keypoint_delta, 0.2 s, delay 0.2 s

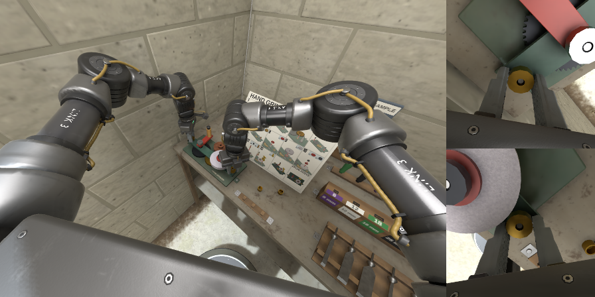R 43 552 352, 0 100 -1, 96 0 29, 28. L -164 552 550, 0 100 0, -11 0 -99, 28. Base. Camera 619, 0 76 65, 100 0 0

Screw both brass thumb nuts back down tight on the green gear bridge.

R500500501486500494513500506 L500500499500500485500500515 B500500500
